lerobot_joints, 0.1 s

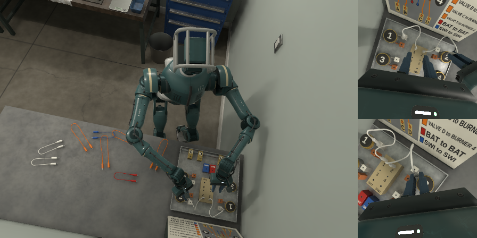R joints 84 21 -92 67 74 -51 22, 668 -61 899, 50 28 -82, 49 -87 0, 11. L joints 90 20 -82 67 71 -76 38, 658 94 990, 44 -8 -90, -18 -98 0, 30. Torso joints 359. Base. Camera 740 -279 2203, -39 17 -91, 14 98 12
{"right_j1.pos": 83.8, "right_j2.pos": 21.1, "right_j3.pos": -91.7, "right_j4.pos": 67.3, "right_j5.pos": 73.8, "right_j6.pos": -51.2, "right_j7.pos": 22.1, "right_grip.pos": 10, "left_j1.pos": 90.3, "left_j2.pos": 19.7, "left_j3.pos": -82.3, "left_j4.pos": 66.8, "left_j5.pos": 71.3, "left_j6.pos": -76.1, "left_j7.pos": 37.5, "left_grip.pos": 27, "t1.pos": 359.2, "forward.pos": 0.0, "left.pos": 0.0, "turn_left.pos": 0.0}

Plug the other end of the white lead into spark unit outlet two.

{"right_j1.pos": 82.5, "right_j2.pos": 16.4, "right_j3.pos": -92.2, "right_j4.pos": 61.5, "right_j5.pos": 71.6, "right_j6.pos": -50.2, "right_j7.pos": 24.7, "right_grip.pos": 0, "left_j1.pos": 92.4, "left_j2.pos": 18.7, "left_j3.pos": -80.9, "left_j4.pos": 62.4, "left_j5.pos": 74.0, "left_j6.pos": -80.1, "left_j7.pos": 34.6, "left_grip.pos": 27, "t1.pos": 359.1, "forward.pos": 0.1, "left.pos": 0.1, "turn_left.pos": 0.0}
